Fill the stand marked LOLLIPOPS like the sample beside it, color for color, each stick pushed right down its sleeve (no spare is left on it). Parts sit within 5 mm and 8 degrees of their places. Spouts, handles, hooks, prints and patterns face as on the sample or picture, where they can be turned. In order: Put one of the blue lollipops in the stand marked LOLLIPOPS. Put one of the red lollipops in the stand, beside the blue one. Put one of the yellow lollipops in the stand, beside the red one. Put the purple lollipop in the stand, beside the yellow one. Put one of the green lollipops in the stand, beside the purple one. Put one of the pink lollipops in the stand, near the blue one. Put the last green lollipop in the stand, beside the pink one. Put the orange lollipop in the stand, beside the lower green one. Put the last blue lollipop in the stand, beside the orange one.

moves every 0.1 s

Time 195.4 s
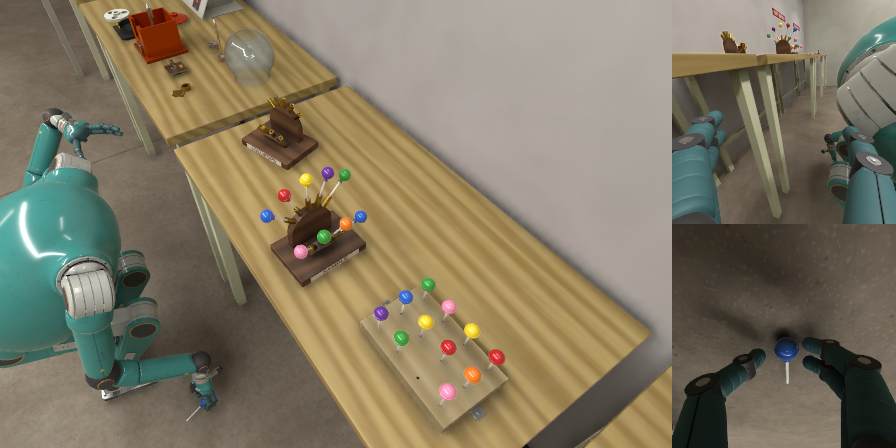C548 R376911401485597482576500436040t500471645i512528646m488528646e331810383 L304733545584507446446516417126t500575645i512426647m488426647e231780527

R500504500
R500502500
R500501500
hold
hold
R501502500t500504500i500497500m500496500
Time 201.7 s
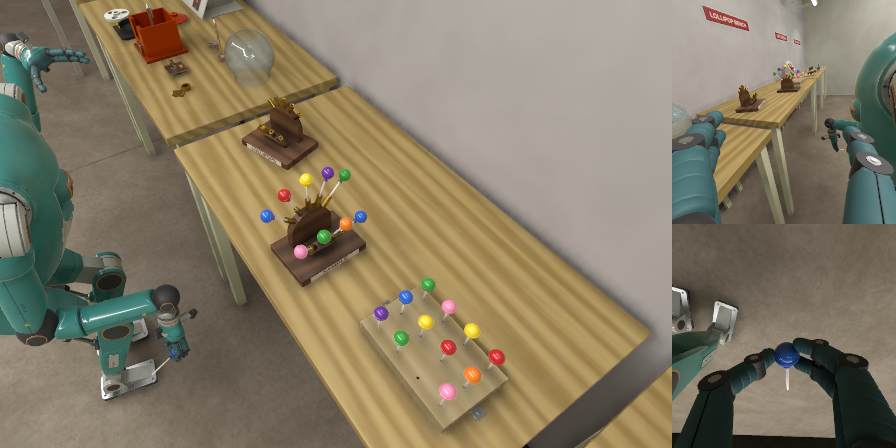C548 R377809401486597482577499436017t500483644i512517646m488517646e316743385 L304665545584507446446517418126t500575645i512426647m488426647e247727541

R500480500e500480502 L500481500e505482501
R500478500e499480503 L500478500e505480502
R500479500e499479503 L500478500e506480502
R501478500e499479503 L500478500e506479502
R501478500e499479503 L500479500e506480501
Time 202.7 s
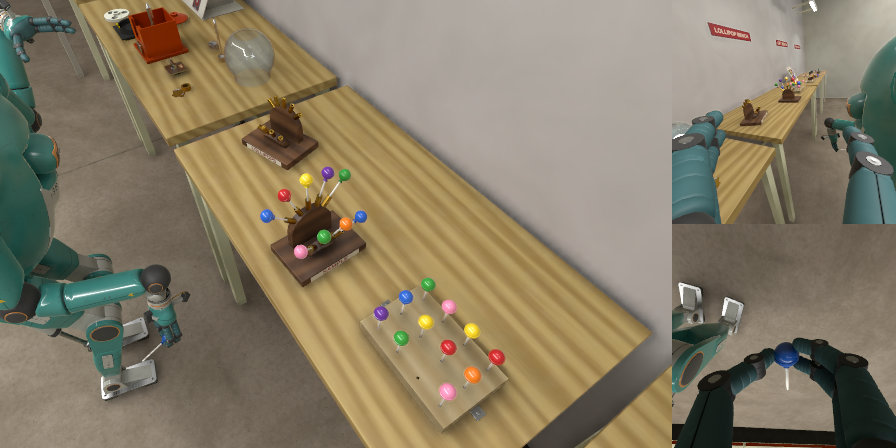C548 R378786401487598483576499436017t500483645i512517646m488517646e315719388 L304642545584506446446517418126t500575645i512426647m488426647e254705542

R498488499499500501500e500480503 L500488500e508485494
R498492499e500486504 L500492500e506489496
R497496499e498493503 L501496501e503494499
R498498499e498497502 L501498501500500501500e502497501
hold
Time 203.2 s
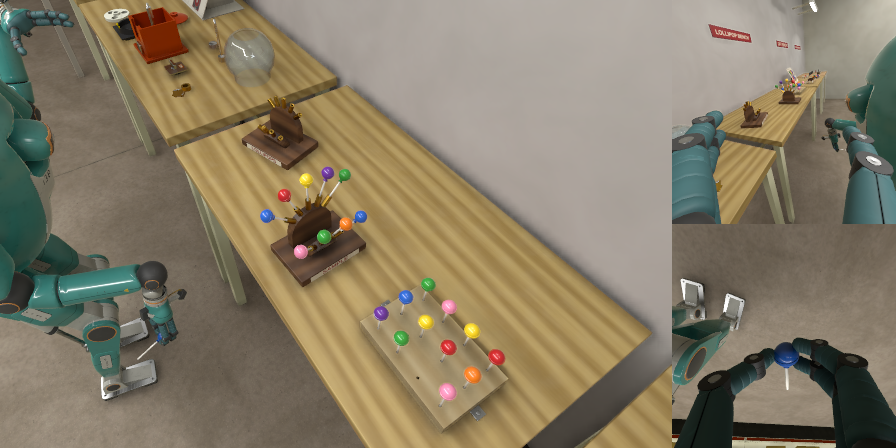C548 R376783401486597482577499436017t500483645i512517646m488517646e315713389 L304639545584507446446517418126t500575645i512426647m488426647e258700540

R501498500500500500500
hold
hold
R504492498502499498500
R508484494505497496500
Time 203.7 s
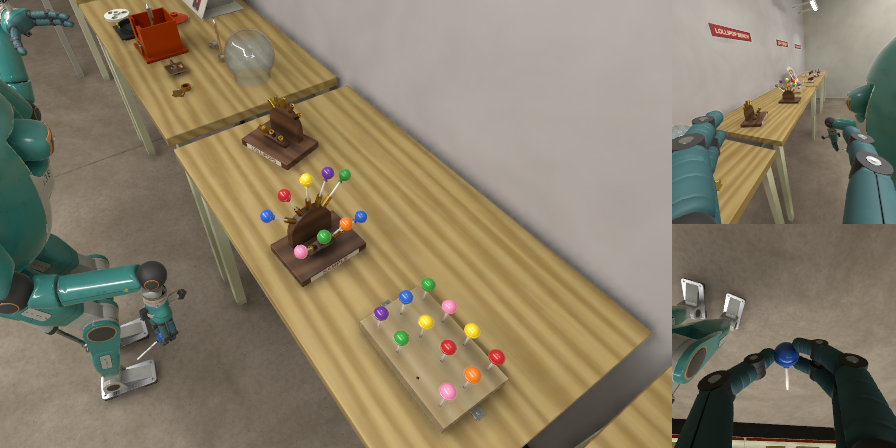C548 R377782400486598483577499436017t500483645i512517646m488517646e314713389 L304639545584507446446517418126t500575645i512426647m488426647e257700541

R512473489508494493500
R516464486510492491500
R518459485511491490500
R519458485512491489500
R519457486513491489500
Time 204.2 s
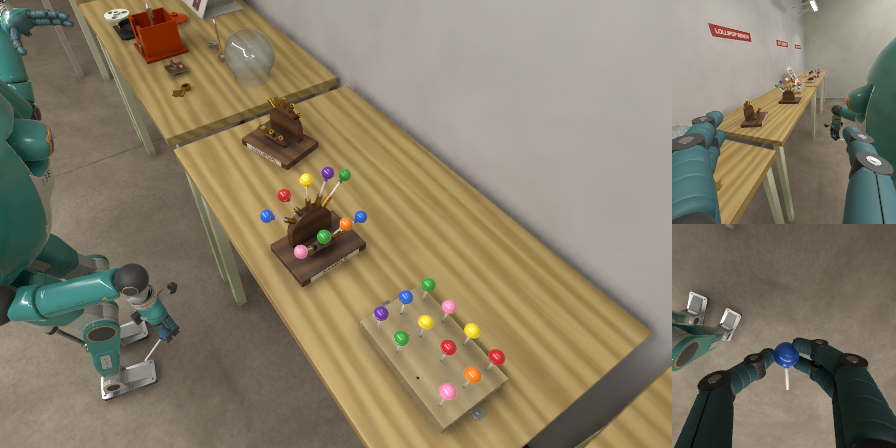C548 R385764394503600501585498447017t500483645i512517646m488517646e311711379 L304639545584507446446517418126t500575645i512426647m488426647e258700541

R520457487512491489500
R520457488512491489500
R520456489512491488500
R520456490513490488500
R520456492513490489500
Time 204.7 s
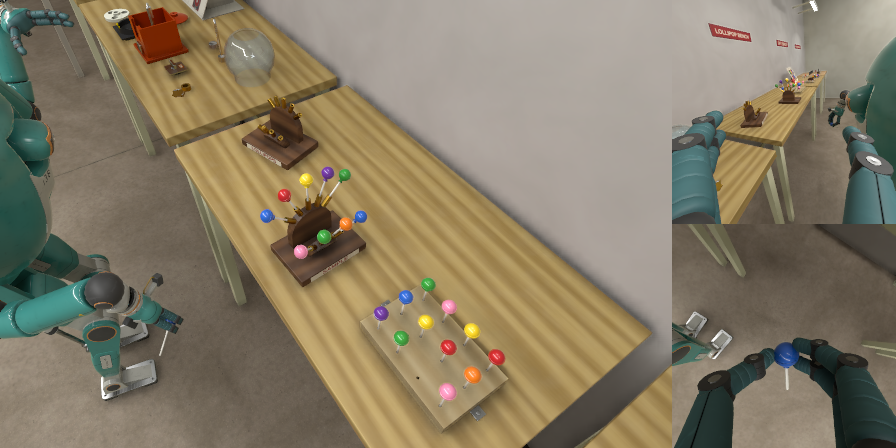C548 R396740388522594526591490461017t500483645i512517646m488517646e314710368 L304639545584507446446517418126t500575645i512426647m488426647e258700541

R520456494512491489500e517494475
R520455496512491489500e517492471
R520456498512490489500e518491475
R521455501513490488500e519489473
R521454505513491488500e521490478
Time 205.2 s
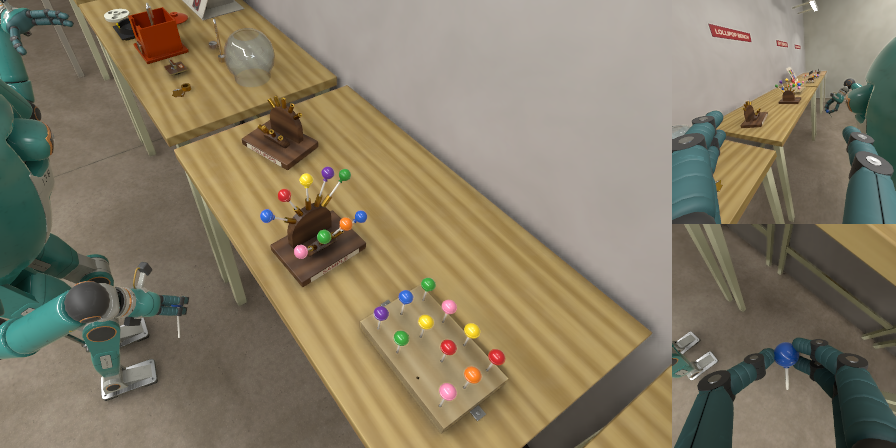C548 R408716387533580551594478474017t500483645i512517646m488517646e324705355 L304639545584507446446517418126t500575645i512426647m488426647e258700541

R520454508512491489500e525494488
R521452512512490488500e530496498
R521453517511490488500
R520455522510491488500
R518457527509492489500
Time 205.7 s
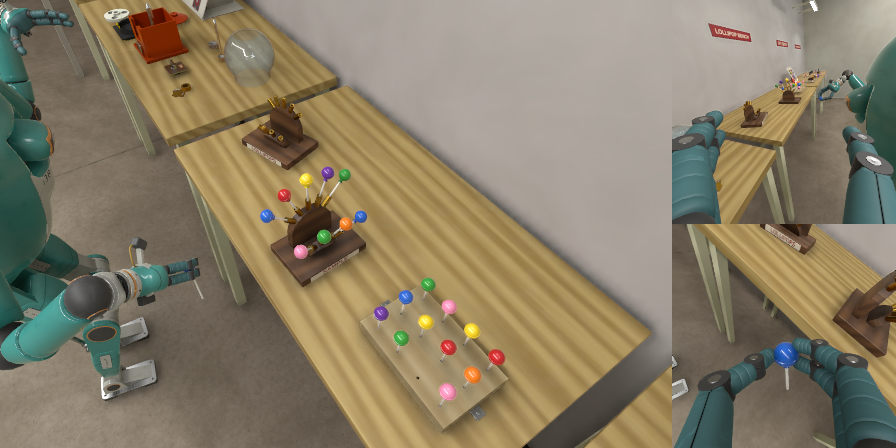C548 R419691395537559572592463484017t500483645i512517646m488517646e339703352 L304639545584507446446517418126t500575645i512426647m488426647e257700541

R516460533508493490500
R515463538507494491500e533499518
R513467543505495492500e532499522
R511471547504496493500e529498523
R508475549502497494500e527497524
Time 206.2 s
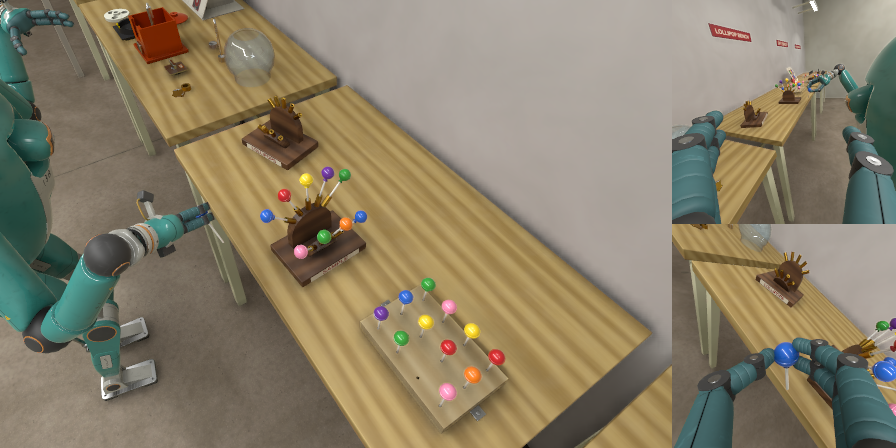C548 R426672416537545581586451489017t500483645i512517646m488517646e356701362 L304639545584507446446517418126t500575645i512426647m488426647e257700541

R506479551501498495500
R505482553500499496500
R504486554499500497500
R502489554498501498500e521495532
R501490555498501498500e520494535
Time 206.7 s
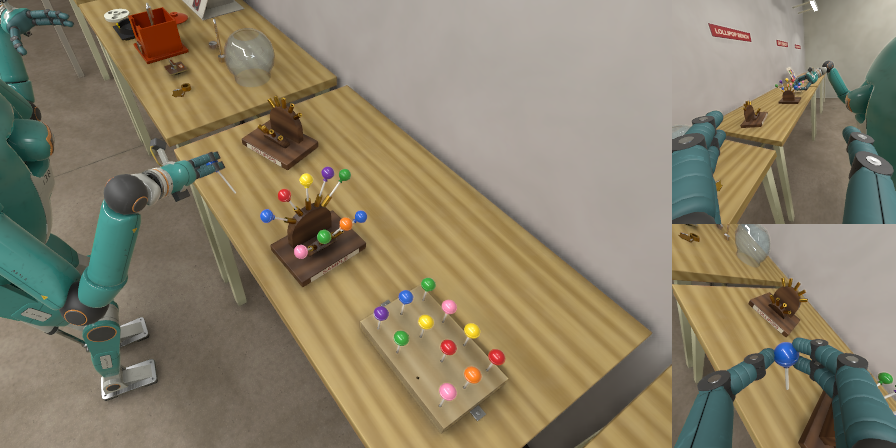C548 R428663445538544581583445491017t500483645i512517646m488517646e369699376 L304639545584507446446517418126t500575645i512426647m488426647e257700541

R500491556497501498500e519493536
R500493556497501498500
R500493556497501499500
R500493556497502499500
R500493556496502498500
